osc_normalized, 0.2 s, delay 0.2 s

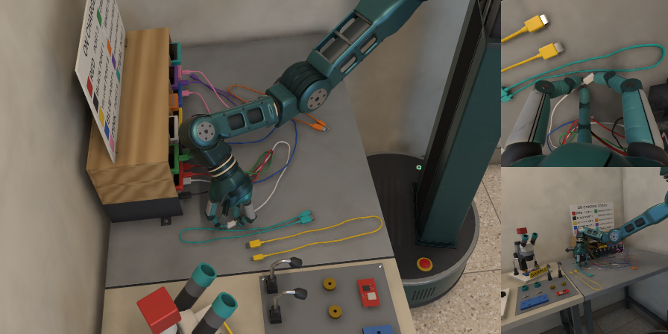R 438 422 21, 1 5 -100, 87 -49 -2, 20, tips 0 -15 152, 22 13 153, -13 7 152. Base. Camera 245 1081 1058, 13 -61 -78, -99 -14 -6

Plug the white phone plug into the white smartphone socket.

[-0.004, -0.002, -0.010, -0.003, 0.005, 0.000, 0.73, 0.000, 0.000, 0.000, 0.000, 0.000, 0.000, 0.000, 0.000, 0.000, 0.000, 0.000, 0.000]
